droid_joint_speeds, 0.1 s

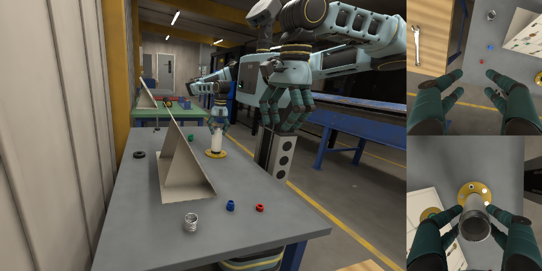R joints 66 19 -92 129 -113 97 119, 241 -2 130, 0 0 -100, -98 17 0, 39, tips 19 -27 130, 19 28 131, -19 29 131, -19 -27 131. L joints 67 123 -57 122 -73 95 -71, 260 492 308, -1 0 -100, 27 -96 0, 38, tips 19 27 131, 19 -27 131, -19 -27 131, -19 27 131. Torso joints 705. Base. Camera 549 858 401, -25 -92 -31, -97 24 6

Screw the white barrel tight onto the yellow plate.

[0.43, -0.02, 0.46, 0.19, 0.73, 0.24, 0.48, 0.54, 0.000, 0.000, 0.000, 0.000, 0.014, 0.000, 0.000, 0.000, 0.000, 0.000, 0.000, 0.000, -0.35, -0.70, -0.13, -0.30, -0.42, -0.33, 0.63, 0.66, 0.000, 0.000, 0.000, 0.000, 0.000, 0.000, 0.000, 0.000, 0.000, 0.000, 0.000, 0.000, -0.002, 0.000, 0.000, 0.00]
